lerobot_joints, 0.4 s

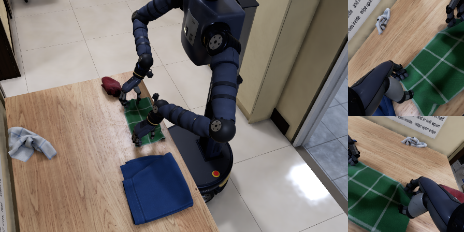R joints 38 33 -87 115 6 -65 93, 387 -1 820, -7 30 -95, 99 9 -4, 44, tips 17 23 124, 21 82 125, 4 82 125, -12 64 121, -28 74 109. L joints 39 63 -82 121 27 -58 63, 381 234 821, -20 3 -98, -96 17 20, 40, tips 15 -19 124, 21 -74 125, 4 -74 125, -13 -75 121, -28 -77 109. Torso joints 770. Base. Camera 628 1166 2046, -25 -62 -74, -95 31 6
{"right_j1.pos": 37.8, "right_j2.pos": 33.0, "right_j3.pos": -86.9, "right_j4.pos": 115.3, "right_j5.pos": 5.7, "right_j6.pos": -65.2, "right_j7.pos": 92.9, "right_grip.pos": 46, "right_thumb_x.pos": 17.0, "right_thumb_y.pos": 22.6, "right_thumb_z.pos": 124.1, "right_index_x.pos": 20.8, "right_index_y.pos": 81.9, "right_index_z.pos": 125.2, "right_middle_x.pos": 4.3, "right_middle_y.pos": 82.1, "right_middle_z.pos": 125.3, "right_ring_x.pos": -12.0, "right_ring_y.pos": 64.1, "right_ring_z.pos": 121.0, "right_little_x.pos": -27.6, "right_little_y.pos": 73.6, "right_little_z.pos": 109.0, "left_j1.pos": 39.5, "left_j2.pos": 63.4, "left_j3.pos": -81.6, "left_j4.pos": 121.5, "left_j5.pos": 26.5, "left_j6.pos": -57.6, "left_j7.pos": 63.5, "left_grip.pos": 41, "left_thumb_x.pos": 15.0, "left_thumb_y.pos": -19.4, "left_thumb_z.pos": 124.4, "left_index_x.pos": 20.7, "left_index_y.pos": -74.0, "left_index_z.pos": 125.3, "left_middle_x.pos": 3.7, "left_middle_y.pos": -74.1, "left_middle_z.pos": 125.2, "left_ring_x.pos": -12.6, "left_ring_y.pos": -74.9, "left_ring_z.pos": 121.3, "left_little_x.pos": -27.5, "left_little_y.pos": -77.2, "left_little_z.pos": 109.1, "t1.pos": 770.0, "forward.pos": 0.0, "left.pos": 0.0, "turn_left.pos": 0.0}

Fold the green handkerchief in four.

{"right_j1.pos": 37.2, "right_j2.pos": 33.2, "right_j3.pos": -87.1, "right_j4.pos": 115.9, "right_j5.pos": 5.4, "right_j6.pos": -65.7, "right_j7.pos": 93.2, "right_grip.pos": 46, "right_thumb_x.pos": 17.1, "right_thumb_y.pos": 22.4, "right_thumb_z.pos": 124.2, "right_index_x.pos": 20.9, "right_index_y.pos": 82.6, "right_index_z.pos": 125.2, "right_middle_x.pos": 4.2, "right_middle_y.pos": 81.8, "right_middle_z.pos": 125.4, "right_ring_x.pos": -12.1, "right_ring_y.pos": 64.3, "right_ring_z.pos": 121.3, "right_little_x.pos": -27.5, "right_little_y.pos": 73.6, "right_little_z.pos": 109.0, "left_j1.pos": 38.8, "left_j2.pos": 63.8, "left_j3.pos": -81.8, "left_j4.pos": 122.2, "left_j5.pos": 26.0, "left_j6.pos": -57.8, "left_j7.pos": 63.9, "left_grip.pos": 41, "left_thumb_x.pos": 15.1, "left_thumb_y.pos": -19.6, "left_thumb_z.pos": 124.4, "left_index_x.pos": 21.4, "left_index_y.pos": -73.9, "left_index_z.pos": 125.3, "left_middle_x.pos": 3.7, "left_middle_y.pos": -74.2, "left_middle_z.pos": 125.3, "left_ring_x.pos": -12.3, "left_ring_y.pos": -74.2, "left_ring_z.pos": 121.8, "left_little_x.pos": -27.5, "left_little_y.pos": -77.3, "left_little_z.pos": 109.1, "t1.pos": 769.7, "forward.pos": 0.0, "left.pos": 0.0, "turn_left.pos": 0.0}
